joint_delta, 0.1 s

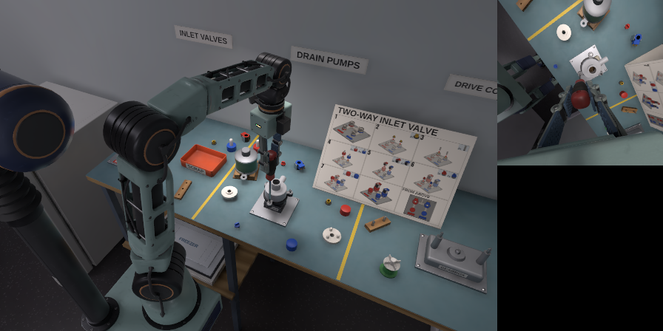R joints 61 3 49 98 -2 79 94, 418 -96 244, 1 0 -100, 96 -28 1, 31. Torso joints 298. Base. Camera -224 -368 868, 65 35 -68, 45 -89 -2

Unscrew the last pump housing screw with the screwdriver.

R496504501505492494497470 B500500500
